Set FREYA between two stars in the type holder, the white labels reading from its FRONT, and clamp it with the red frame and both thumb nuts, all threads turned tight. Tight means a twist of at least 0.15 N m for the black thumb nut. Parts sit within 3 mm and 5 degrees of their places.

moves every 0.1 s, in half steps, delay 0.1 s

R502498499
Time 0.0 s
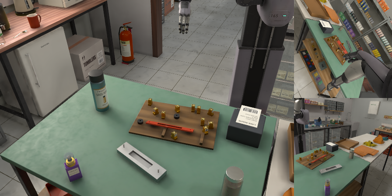C537 R542619547500600500482500402081t513490603i518589604m503590605r489590602e601534551

R503502501
R503514501e498516501
R503530501e500532500
R502548499e498548501
R502560499e496556500
R502566499e493558499
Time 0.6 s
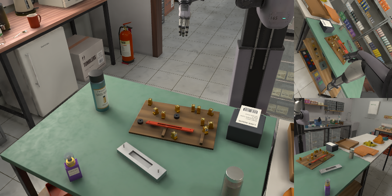C537 R542623547500600500482500402081t513490603i518589604m503590605r489590602e601538551

R502562499e495558498
R502554499e497554499
R502550499e500552500
R503550501e500552500
R503552501e500554500
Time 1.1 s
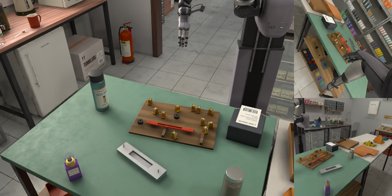C537 R542636547500600500482500402081t513490603i518589604m503590605r489590602e600550551

R502552499e500554500
R502550499e500554500
R502544499e503552501
R502534499e507548501
hold
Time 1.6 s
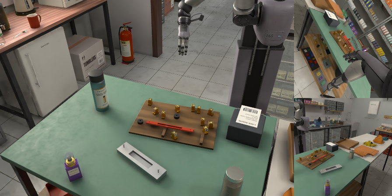C537 R542647547500600500482500402081t513490603i518589604m503590605r489590602e600561551

hold
R503500501
hold
hold
hold
hold
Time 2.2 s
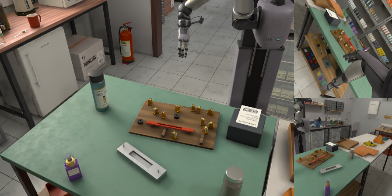C537 R542650547500600500482500402081t513490603i518589604m503590605r489590602e601565551

B500497505
B500492515
B500486527
B499480538
B499475548
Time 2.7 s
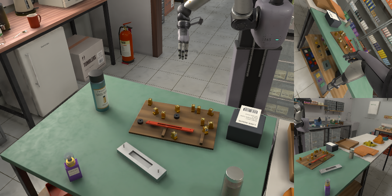C537 R541650542500600500487500401081t513490603i518589604m503590605r489590602e600565549

B500470557
B501466565
B501462572
B501460577
B501458581
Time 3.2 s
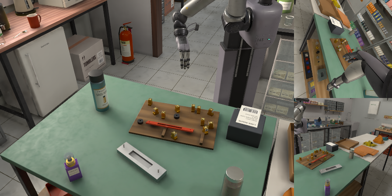C537 R539650518500600500509500400081t513490603i518589604m503590605r489590602e595565539

B501457583
B501456584
B501457583
B501458581
B501461576
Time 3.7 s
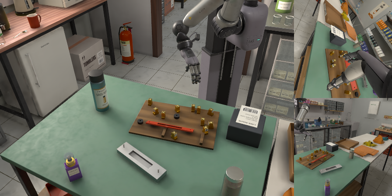C537 R544650487500600500538500408081t513490603i518589604m503590605r489590602e592565524

B501463571
B500467564
B500471556
B500477546
B500482536
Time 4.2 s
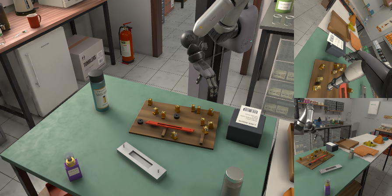C537 R554650464500600500559500419081t513490603i518589604m503590605r489590602e593565511

B499487525
B499493513
B502494504
B507486500
B512474499
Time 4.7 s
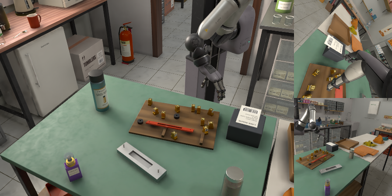C537 R558649459500600500563500423081t513490603i518589604m503590605r489590602e594565506

B514468500
B511474500
hold
hold
hold
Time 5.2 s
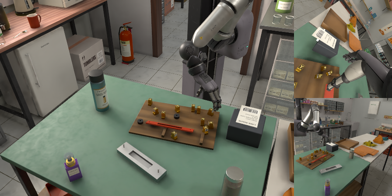C537 R552650446500600501563500423081t513490603i518589604m503590605r489590602e588565495

hold
hold
hold
hold
hold
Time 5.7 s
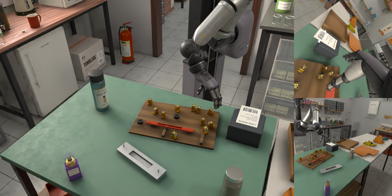C537 R552650448500600500563500423081t513490603i518589604m503590605r489590602e588565495

hold
hold
hold
E489503
E464509
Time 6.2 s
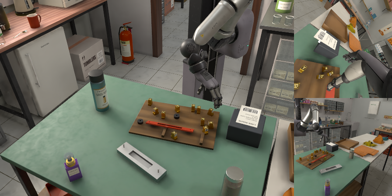C537 R553650448500600500563500423081t513490603i518589604m503590605r489590602e588565495

E429518
E395527
E371533
E362536
E369534
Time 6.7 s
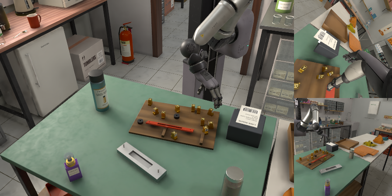C537 R553650448500600500563500423081t513490603i518589604m503590605r489590602e588565495

E392528
E428519
hold
hold
hold
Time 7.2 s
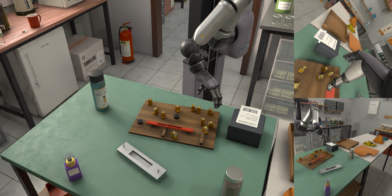C537 R553650448500600500563500423081t513490603i518589604m503590605r489590602e588565495

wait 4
Rm500498500
Ri498500500m500483498r500489501
Ri496500500m500460486r500467495
Ri496500500m501453466r501449473
Ri497500500m502467462r502457459
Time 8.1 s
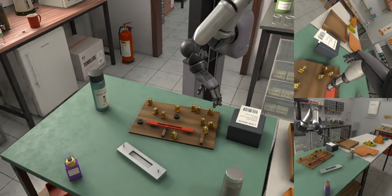C537 R553650448500600500563500423077t513490603i516589604m503570602r489576603e588565495

Rm502486472r502479460
hold
hold
hold
R501502497500502500500
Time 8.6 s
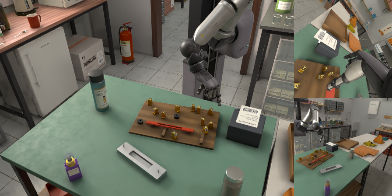C537 R553650448500600500563500423061t513490603i513589604m506536563r492534556e588565495

R497514486498508501500e485500497
R492534468496520502500e464498492
R490554453496532502500e444498490
R492566443498542501500e432500487
R497568445500546500500e428502489
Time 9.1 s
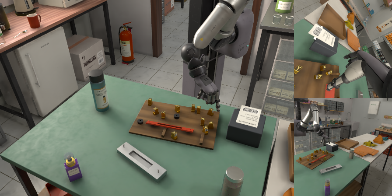C537 R551655443499600499556500417061t513490603i513589604m506536563r492534556e583565494

R505560454502542499500e433504491
R509542470502532499500e451504493
R507524485e470504496
R504508495500508500500
hold
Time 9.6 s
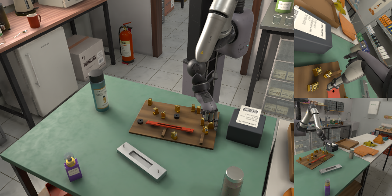C537 R552666435500600500532500405061t513490603i513589604m506536563r492534556e571565492

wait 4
R503498501
hold
hold
hold
Rt500504501i500496501
R501500502t500511501i500489501e512504493
R502502504t500513501i500487501e517506489
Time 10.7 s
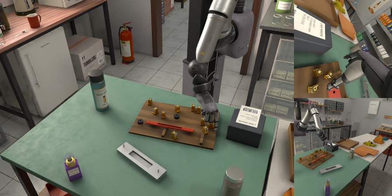C537 R552666434500600500531500405059t513490604i513588604m506536563r492534556e571565492

R502504504t500513500i500487500e522508486
R502504504500502500500t500511500i500488500e520508487
R501502502t500513500i500487500e518510488
Rt500513500i500488500e513506491
Rt500510500i500495500
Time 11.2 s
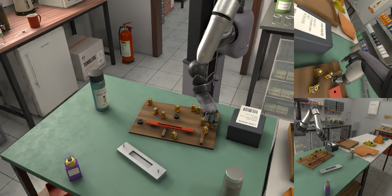C537 R552667435500600500531500405030t513510605i513567605m506536563r492534556e575567490

Rt500503500i500496500
Rt501507498i501489498m500500498r500500499
Rt500501500i500498500m500500499
Rt501512497i501489497
Rt499499501i499504501
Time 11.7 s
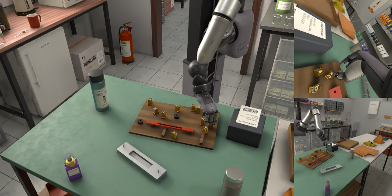C537 R552667435500600500530500405012t513521604i514555604m506536562r492534555e576567490

Rr500500501
R501502502
R499506503
R498512505498498501500
R495518512
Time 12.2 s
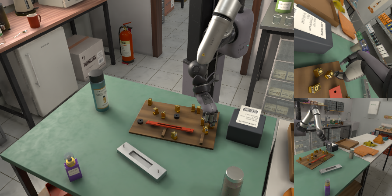C537 R552668435500600500530500405014t513520605i513558605m506536562r492534556e576567489

R493524513
R492526514
R494528510499498498500
R498528508
R500526504
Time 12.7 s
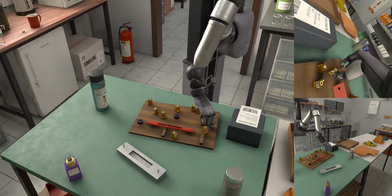C537 R550673437500600500531500405015t513520605i513558605m506536562r492534556e573569487

R501522502
R503516501
R501510502
R501506502
hold
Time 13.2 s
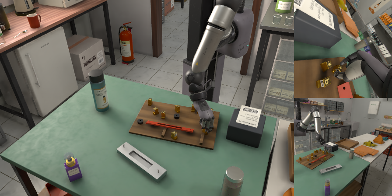C537 R550677437501600499532499405015t513520605i513558605m506536562r492534556e570571484

hold
hold
R502498499501502502500t500506500i500495500
Rt500507500
R502496499i500494500
Rt500506500i500494500
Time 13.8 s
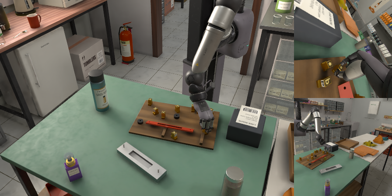C537 R550678437500600500531500405009t513524605i513555606m506536562r492534556e571572484

Rt500505500i501494500
Rt500503499i500497499
Rt501507497i501493497m500500499r500500498
R501498502t501508497i501492497m500500497
R501490502t501509497r500500497
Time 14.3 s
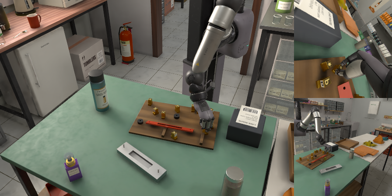C537 R550678437500600500531500405005t513527605i513552606m506536562r492534556e571572484

R501478502i501492498m500500497
R501464502m500500497r500500498
R498454501r500500498e529484520
R489450497500506500500e542490514
R475452491500512500500m500500498r500500498
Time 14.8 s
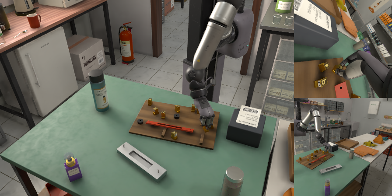C537 R550673437500600500531500405004t513528604i513552606m506536557r492534552e573569487

R446456480501524502500
R415460469500538500500r500500498
R384464459500550500500m500501498r500501498
R364468451500560500500
R352474446501564502500
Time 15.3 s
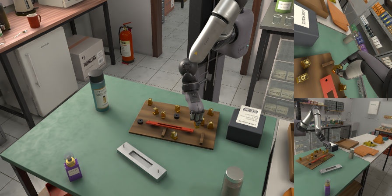C537 R537664432500600500512500401004t513528604i513552606m506537555r492534549e576570486

R349482446500568500500
R349496446500568500500
R349508446498568501500
R351520445499566503500
R357526446499564503500
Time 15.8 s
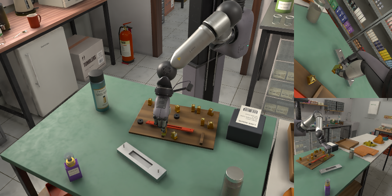C537 R506661421501600501465501406005t513528604i513552606m506538554r492535548e568582475

R376530456499554503500
R402530467498544501500
R438528479498528501500
R466526489498516501500e470540496
R488522495
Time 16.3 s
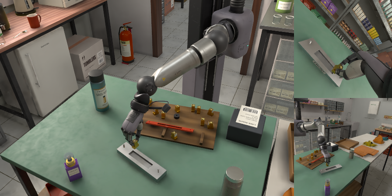C537 R481668411501600501434501425005t513528604i513552606m506538554r492535548e557603466

R497518499
R501514502
hold
hold
hold
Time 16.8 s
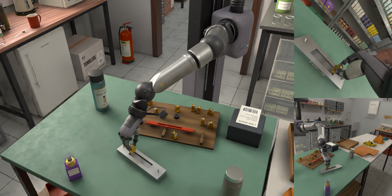C537 R479672411500600501432501427005t513528604i513552606m506538554r492535548e555606466

hold
R500506504494500506500
R499514507491500509500
R500516509
R501510506496500505500
R502506504
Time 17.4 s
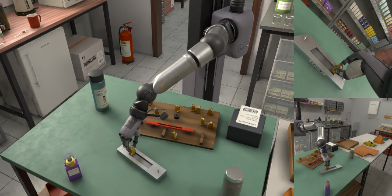C537 R479674411497600497432496427005t513528604i513552606m506538554r492535548e555604466

R502506504
R502506504
R501508502
R501508502
R501508502
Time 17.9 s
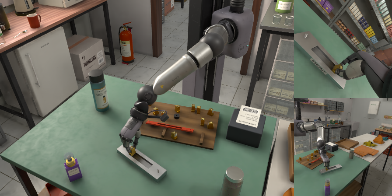C537 R479676412496600496432495427005t513528604i513552606m506538554r492535548e555604466

R501508502
R502506504
hold
R500502504
hold
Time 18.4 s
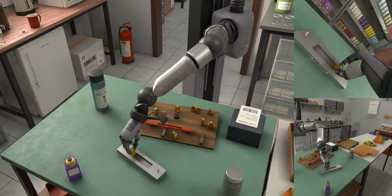C537 R479677412496600496432495427004t513528604i513552606m506538554r492535548e554605466

hold
Rt500507498i501490497
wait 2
R501500502t500504499i501495499
Rt500501500i500501500
Rt500499500i500502500
Rt500497500i500503500
Rt500496500i500503500
R501498502t500493500i500506500m500500502r500499502
Rm500499505r500499504
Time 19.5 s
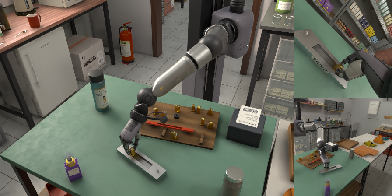C537 R479678412496600496432495427009t513525604i513555606m506537554r492535548e554605466

Rm500499506r500499505
Rm499500505r500500504
Rt500499500m499500504r500500503
Rm500500502
Rm500500502
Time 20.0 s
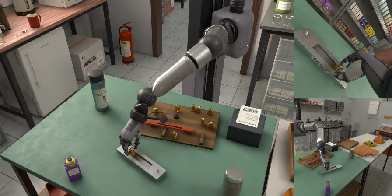C537 R479678412496600496432495427017t512519604i513560606m505536561r492534554e554605467

R501492502
R501486502r500500501
R501474502
R503460501
R503448501
R501442502
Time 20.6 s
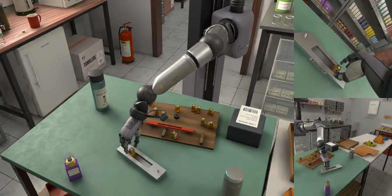C537 R479674412496600496432495427017t512519604i513560606m505537562r492534556e555604467

R501446502
R501456502
R501472502
R501484502e497492504
hold
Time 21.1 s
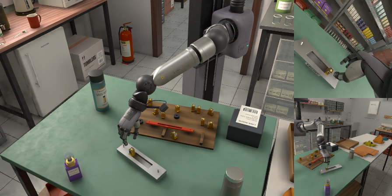C537 R479665412496600496432495427017t512519604i513560606m505537562r492534556e557601467

R503496501
hold
hold
R502498499
R501492493495502503500
R497484481486506508500
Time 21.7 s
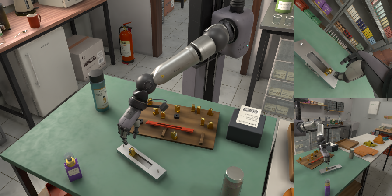C537 R479664412496600496432495427017t512519604i513560606m505537562r492534556e557600467

R495470466474512512500
R490456453464518517500
R487444448457526521500e517496498
R483434452450538525500
R484428466447550524500
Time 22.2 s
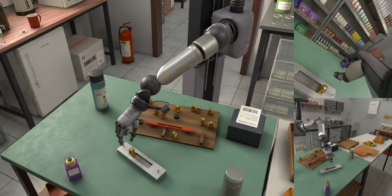C537 R476656403484596476426472439017t512519604i513560606m505537562r492534556e559598467

R484430488447562520500
R490442515452574513500e530484502
R501462540460584501500e530480504
R518488566470592491500e530480504
R542516584480594477500e534484504
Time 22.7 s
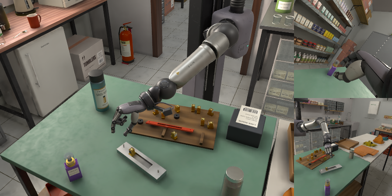C537 R473644402457581460413451495017t512519604i513560606m505537562r492534556e566596467

R569542592490592465500e534486504
R598560595499586453500e532486505
R620570590507578446500e530486504
R636568578513568440500e528488505
R640562565515558439500e523492504
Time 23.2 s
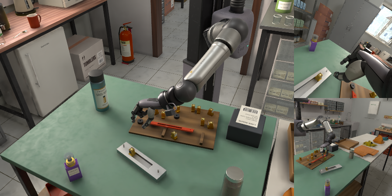C537 R490654421463591483418476552017t512519604i513560606m505537562r492534556e574593468

R635550551514546442500e518494504
R619536538513534449500e514494504
R594524526510524460500e508496502
R561512517508514473500e503498501
R533504510
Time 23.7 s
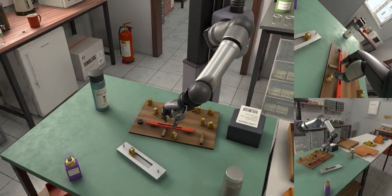C537 R516664431496600499431498573017t512519604i513560606m505537562r492534556e579591469

R512500505
hold
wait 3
R501504502t500501500i500498499
R501512502
R501524502
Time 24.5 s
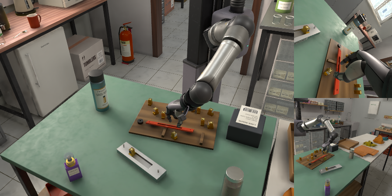C537 R519664432500600500433500574017t512519604i513560606m505537562r492534556e579591469

R499532503
R499538503497502499500
R499538503
R501536502
R501532502500500500500
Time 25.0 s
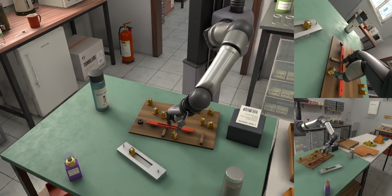C537 R519671432500600500433501574015t513520604i513558605m505537562r492534556e578594468

R501528502
R501524502
R501516502
hold
R501502502
